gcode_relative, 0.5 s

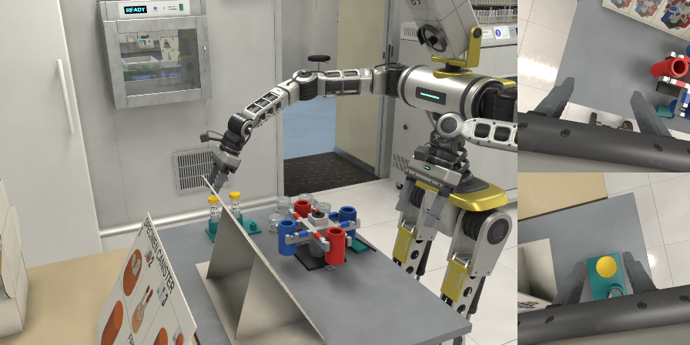R 680 -269 158, 49 -1 -87, -2 -100 0, 54. L 363 262 232, 42 2 -91, 6 -100 1, 80. Base. Camera 1055 1025 722, -35 -86 -36, -92 39 -3

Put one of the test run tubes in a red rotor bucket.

T1 G91 G1 X-0.9 Y0.2 Z-36.2
